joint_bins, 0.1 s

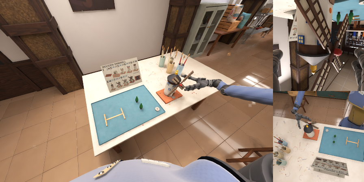R joints 77 73 -115 81 32 68 -4, 748 -491 213, 22 97 -7, -98 22 2, 152, tips 0 -92 177, 15 90 179, -15 90 178. Torso joints 722. Base. Head -3 47. Camera 135 -14 777, 68 -3 -73, -5 -100 -1

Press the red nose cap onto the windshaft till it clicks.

121 120 139 114 132 147 136 255 128 128 128 128 128 128 128 128 128 128 128 128 128 128 128
